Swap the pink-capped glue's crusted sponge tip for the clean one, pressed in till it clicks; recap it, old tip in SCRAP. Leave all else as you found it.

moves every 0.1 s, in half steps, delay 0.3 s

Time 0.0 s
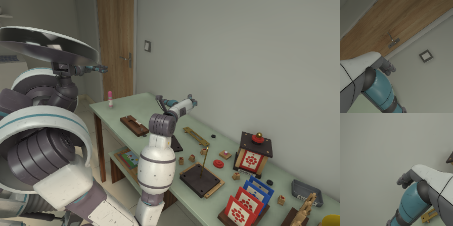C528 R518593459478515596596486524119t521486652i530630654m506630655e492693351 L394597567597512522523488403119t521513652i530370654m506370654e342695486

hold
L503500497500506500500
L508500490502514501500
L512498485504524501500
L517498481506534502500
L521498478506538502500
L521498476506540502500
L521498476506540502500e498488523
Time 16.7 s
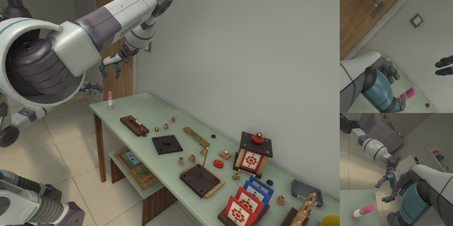C528 R408604553492595529400494494058t522519653i533597655m509597654e480486465 L382637559593517467466499406052t522479653i533405654m509406654e299658444

R500498500500500500500
hold
R500504500 L503502499
R500520511487500500500e487526525 L518516498
R501542522473500499500e475554546 L537532496e507502498
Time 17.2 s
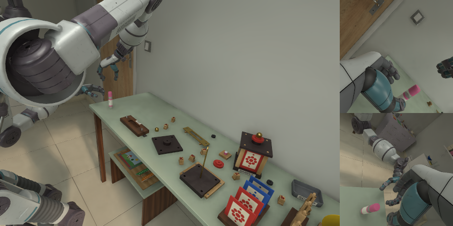C528 R407606552498597526401501490058t522519653i533597655m509597654e476485467 L384639559593517466466500406052t522479653i533405654m509406654e300658444

R502556530465500498500e469576559 L553542495e495500502
R504556531465500496500e469582557 L557540495e502502501
R502534520478500496500e478556537 L558526487500500500500e517504495
L553512481e510502495
L543504481e492496499
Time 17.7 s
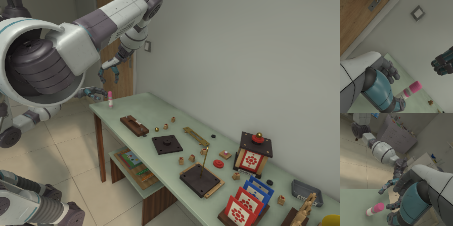C528 R407616556499600504401500489058t522519653i533597655m509597654e471499477 L394647558592517466466500406052t522479653i533405654m509406654e301659444

R499498496500500500500 L529502485e484494503
L515502493e489498502
R499504504
hold
hold
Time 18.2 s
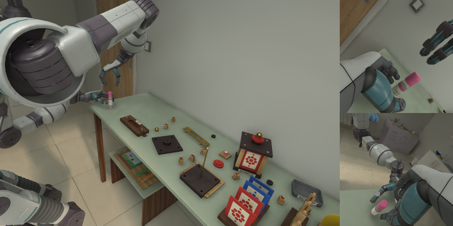C528 R407617556500600500401500489058t522519653i533597655m509597654e470502479 L404648554592517466466500406052t522479653i533405654m509406654e301658444

R501498498
hold
hold
R502500501
hold
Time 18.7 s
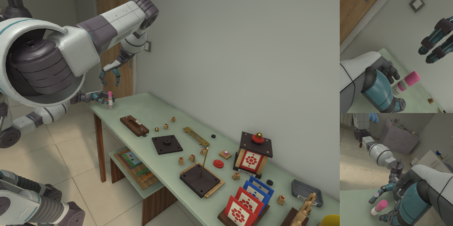C528 R407617557500600500401500489058t522519653i533597655m509597654e470502479 L404648554592517466466500406052t522479653i533405654m509406654e301659444

hold
hold
hold
Lt500496500i500503500m500503500
Lt500494500i500505500m500505500
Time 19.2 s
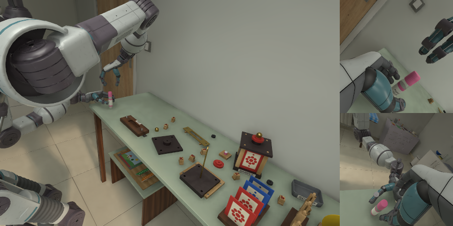C528 R408617557500600500401500489058t522519653i533597655m509597654e470502479 L404648554592517466466500406052t522478653i533406654m509406654e301659444

Lm500505500
Lt500495500i500505500m500505500
Lt500496500i500505500m500505500
Lt500496500i500505500m500505500
Lt500495500i500505500m500505500
Lt500495500i500505500m500505500
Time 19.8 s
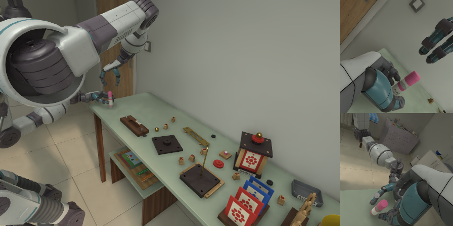C528 R408617557500600500401500489058t522519653i533597655m509597654e470502479 L404648554592517466466500406038t522471654i533413654m509414654e301659444

Lt500495500i500505500m500505500
Lt500495500i500505500m500505500
Lt499495500i500505500m500502500
Lt499500500i500502500m500499500
Lt500489497i499504499m499505498
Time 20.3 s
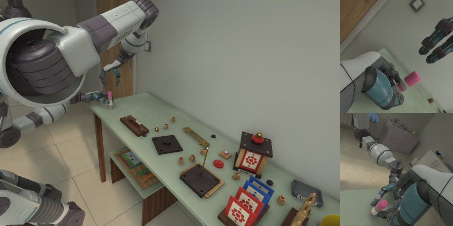C528 R408617557500600500401500489058t522519653i533597655m509597654e470502479 L404648554592517466466500406024t522465654i533420655m509421655e301659444

Lt502480494i499508497m499510496
Lt503472491i498512496m499513495
Lt503474491
R499504497t500502500i500498500m500498500 Lt502474491i498513496m499513495
R498518489t500505500i500495500m500495500e516514497
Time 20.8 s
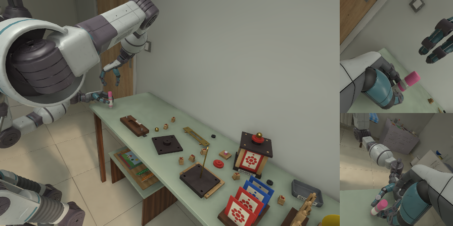C528 R408617557500600500401500489058t522519653i533597655m509597654e470502479 L404648554592517466466500406021t522463653i533422654m509422654e301659444

R499536478m500495500e529528497
R500548477t500504500i500495500m500495500e536542496
R500548483t500504500i500495500m500495500e536546496
R498550489t500504500i500495500m500495500e527552501
R499546497t500504500i500495500m500495500e523552502
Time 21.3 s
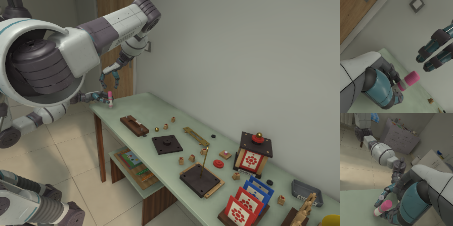C528 R407624553500600500401500489048t522523653i533591655m509592654e474507479 L404648554592517466466500406020t522462653i533422655m508422654e301659444

R500532500t500504500i500495500m500495500e516542502
Rt500504500i500495500m500495500e513524498
Rt499504500i500495500m500495500e512512496
Rt499504500i500495500m500495500
Rt500505500i500495500m500495500e512514496
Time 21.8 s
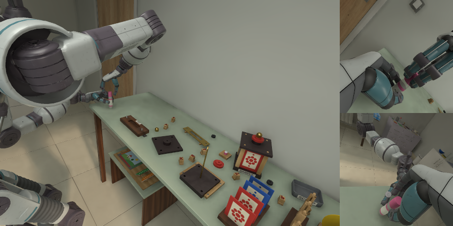C528 R407633552500600500401500489034t522529653i533583655m509584654e480518479 L404648554592517466466500406020t522462653i533422655m508422654e301658444

Rt500505500i500495500m500495500
Rt500505500i500495500m500500499e512516496
Rt500505500i500495500m500501500
Rt500501500i500499500m500499500e512516496
Rt501509497i499495498m500493498
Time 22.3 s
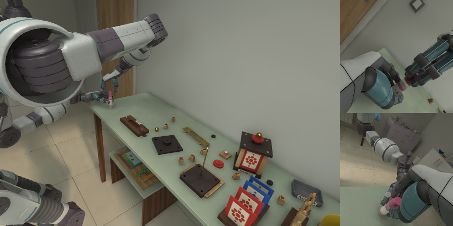C528 R407633552500600500401500489021t521535653i533576655m509578655e483521478 L404648554592517466466500406020t522462653i533421655m508422654e301658444

Rt502516495i499492497m499489496e512518496
Rt502517495i499491497
Rt501517495m499490496
Rt502518495i498491497m500490496
Rt501517495i498492497
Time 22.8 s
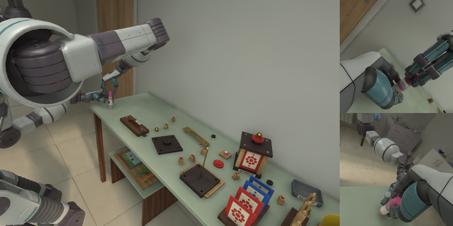C528 R407633552500600500401500489017t522538653i534574654m508577654e485525477 L404648554592518466466500406020t522462653i533421655m508422654e301659444

hold
R500500500500498500500e505510498
R500498500500476500500e500540506
R502500501500452500500
R502502501500426500500t502518494i499491497
R499500502501408498500t501521494i498490497m499490496
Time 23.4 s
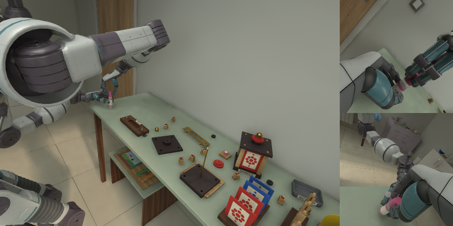C528 R407633552500600500401500483017t522538653i534574654m509577654e486528477 L404648554592517466466500406020t522462653i533421655m508422654e301658444

R499500502499400497500t501523492i498489496m499488495
R499498502499398497500t501524492i498488496e422556540
R500500500499398497500e434584532
R502500501499400497500e444592520
R503498503501400496500e448576515
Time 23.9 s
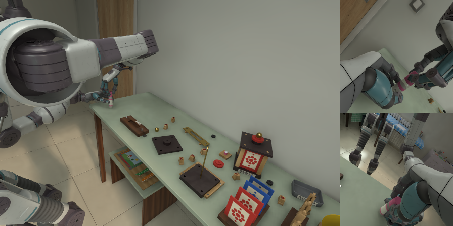C528 R407633552498600500451500413016t522539653i534573654m508576654e470540487 L404648554593517466466500406020t522463653i533422655m508422654e301658444

R501500503501400496500
R499498502501398496500e461498514
R497500501501398496500e476496508
R497500501501398496500
R499500502501398496500e510490497 Lt501475492i499514495
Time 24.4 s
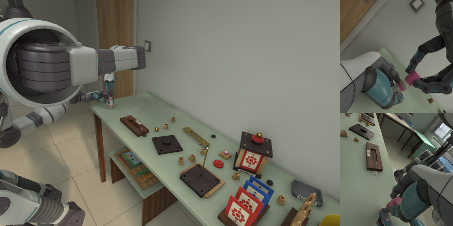C528 R408632553498600500529500404016t522538653i534573654m508576654e458554491 L404648554592518466466500406020t522463653i533421655m508422654e301658444

R499500502501398498500e527492490
R500500500501400498500e539498486
R499498502503404499500e543464486
R500498500502408501500
R500498500502418501500
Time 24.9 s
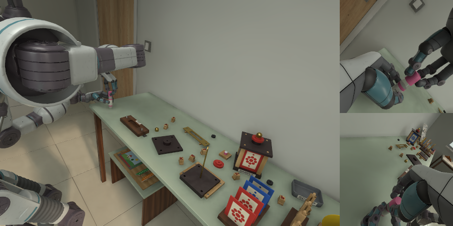C528 R407633553500600499596500473016t522538653i534573654m508576654e462552490 L404648554592518466466500406020t522463653i534422654m508422654e301658444

R500500500502432501500
R500498500502458501500
R502500501502482501500
R502500501
Rt500524492
